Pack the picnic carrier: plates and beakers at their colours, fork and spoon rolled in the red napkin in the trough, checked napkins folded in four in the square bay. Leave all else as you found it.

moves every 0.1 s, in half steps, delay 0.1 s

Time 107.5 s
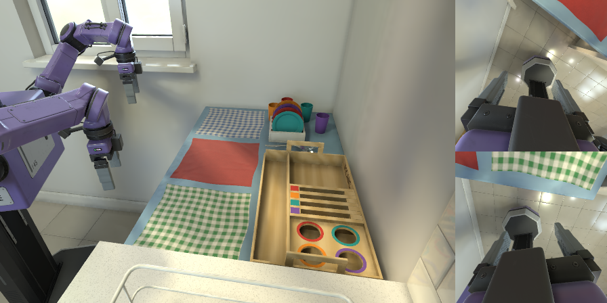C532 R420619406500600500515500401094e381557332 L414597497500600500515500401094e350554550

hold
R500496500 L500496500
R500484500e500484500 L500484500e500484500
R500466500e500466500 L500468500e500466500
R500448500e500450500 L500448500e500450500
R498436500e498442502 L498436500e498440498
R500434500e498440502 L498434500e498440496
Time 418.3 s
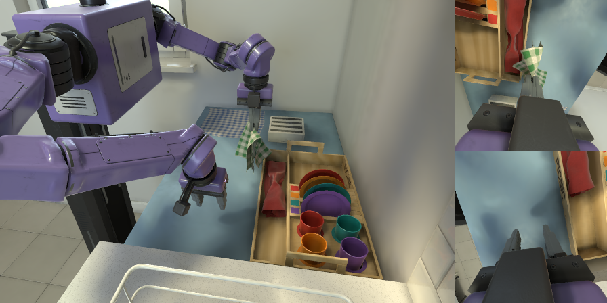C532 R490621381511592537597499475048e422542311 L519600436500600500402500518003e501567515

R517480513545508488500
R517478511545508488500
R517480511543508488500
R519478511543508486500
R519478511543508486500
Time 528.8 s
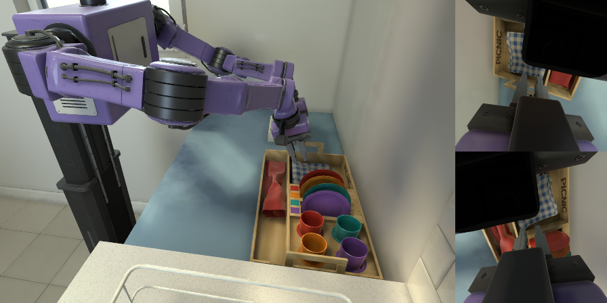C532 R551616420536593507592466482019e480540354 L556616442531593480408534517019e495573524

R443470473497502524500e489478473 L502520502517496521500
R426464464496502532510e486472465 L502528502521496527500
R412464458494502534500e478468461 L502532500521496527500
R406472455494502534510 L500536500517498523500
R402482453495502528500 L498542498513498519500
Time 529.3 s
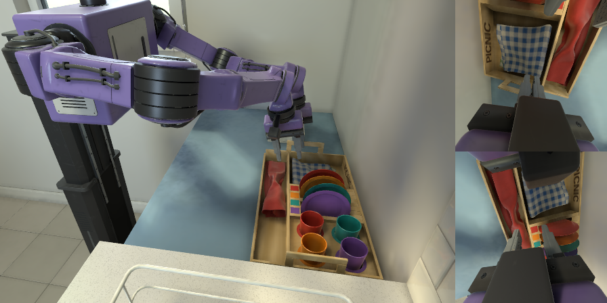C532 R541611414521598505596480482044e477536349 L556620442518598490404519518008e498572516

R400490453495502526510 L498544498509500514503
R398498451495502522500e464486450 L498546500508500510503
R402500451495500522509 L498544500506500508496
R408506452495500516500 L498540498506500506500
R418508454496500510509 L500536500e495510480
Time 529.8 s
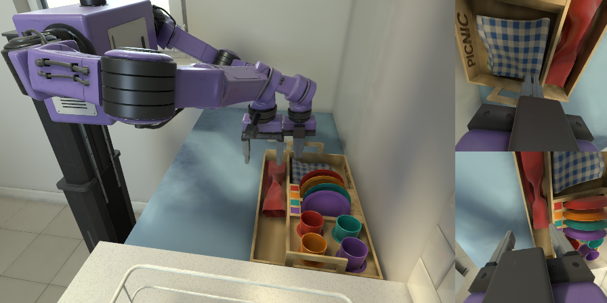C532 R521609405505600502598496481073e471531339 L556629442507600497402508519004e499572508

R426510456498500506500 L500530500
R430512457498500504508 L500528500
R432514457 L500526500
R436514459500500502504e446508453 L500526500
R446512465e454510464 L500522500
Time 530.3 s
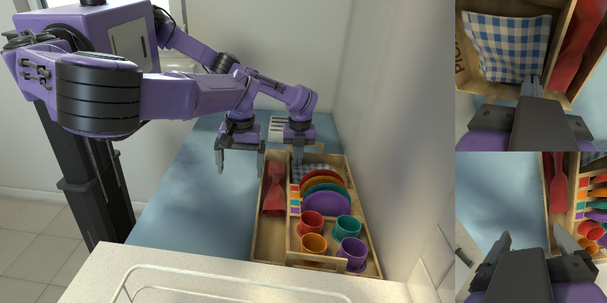C532 R506611395500600500598500481090e461530329 L556636442505600499402505519004e498574505

R457508472e461510470 L500516500
Le496506498
hold
R496502500
L500500500
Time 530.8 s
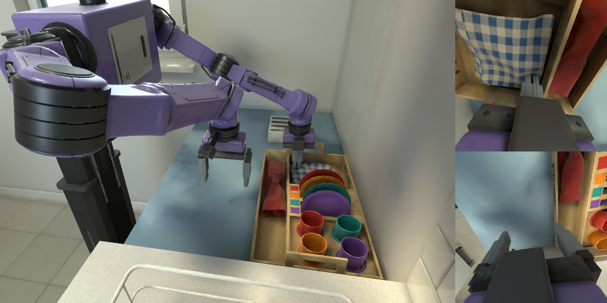C532 R498612390500600500598500481094e454532323 L556639442505600499402506519004e497575504

hold
hold
hold
L500492500
L500482500
L500466500
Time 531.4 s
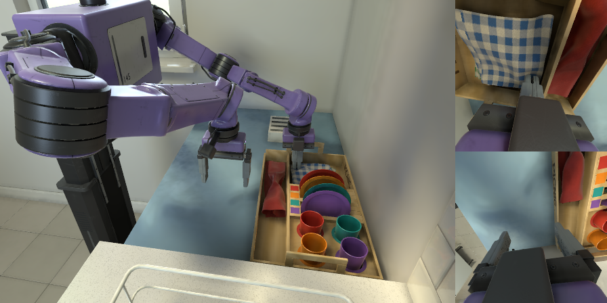C532 R498612390500600500598500481094e454532323 L556639441506600499402506519004e497575504

L500456500
L500448500
L500446502500500500508e508486510
L496442502e507488512
L490440502500500502521e505488514
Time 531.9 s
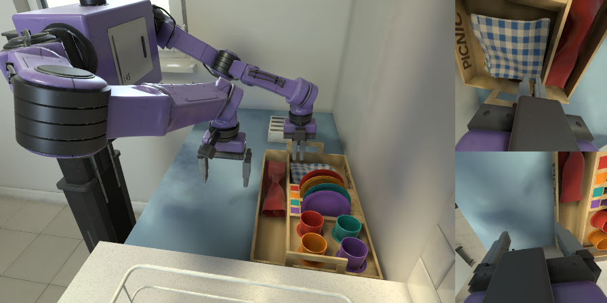C532 R498612390500600500598500481094e454532323 L556630442506600499402506519012e499572506

L482434505e507484520
L472430507500500504523e507482526
L461430512e506482534
R498500500 L451434516502500504511e504482540
L441446525e500486550
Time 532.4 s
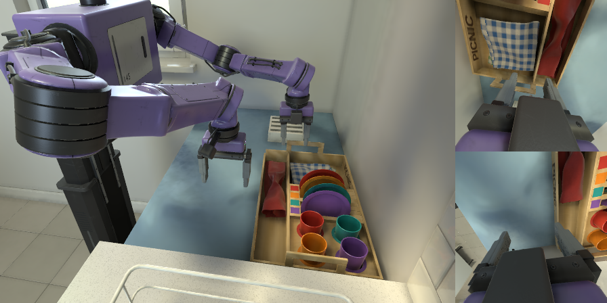C532 R498612390500600500598500481094e454532323 L551616443505600499402505519068e500569511

L428460533502500504511e495490560
L418474538e489494566
L412484542502500506510e483498567
L412490544502500506500
L414494542502500506505
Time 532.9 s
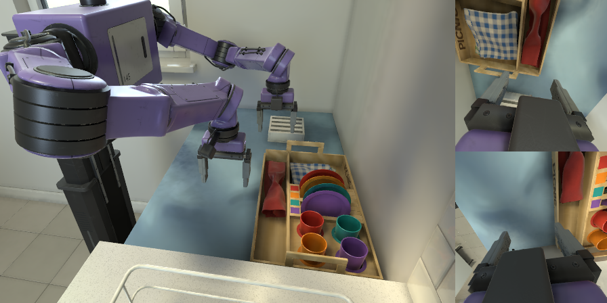C532 R497612390500600500598500481094e454532323 L534608450503600499402503519089e498567526

L424496536
L439496529e484496541
L461498518502500504500
hold
hold
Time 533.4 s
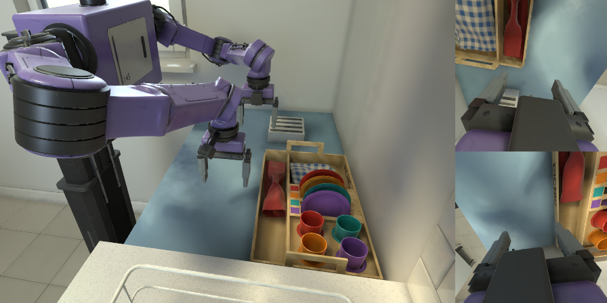C532 R497612390500600500598500481094e454532323 L523607456501600500402501519094e495566534

L500502502500500502500
hold
hold
hold
hold
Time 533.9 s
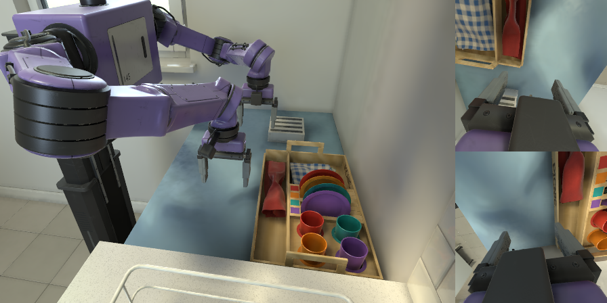C532 R497612390500600500598500481094e454532323 L523608456500600500402500519094e495566534

hold
hold
hold
hold
hold
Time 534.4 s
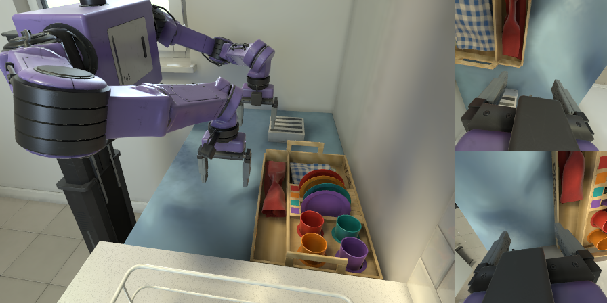C532 R497612390500600500598500481094e454532323 L523608456500600500402500519094e495566534

hold
hold
hold
hold
hold
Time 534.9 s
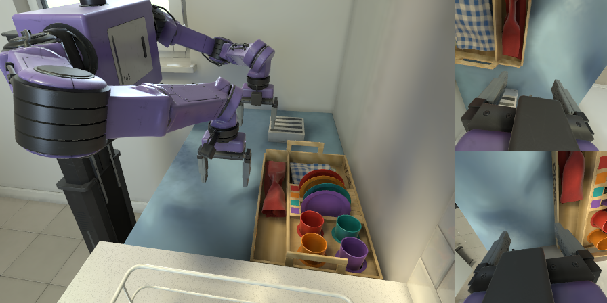C532 R497612390500600500598500481094e454532323 L523608456500600500402500519094e495566534

done
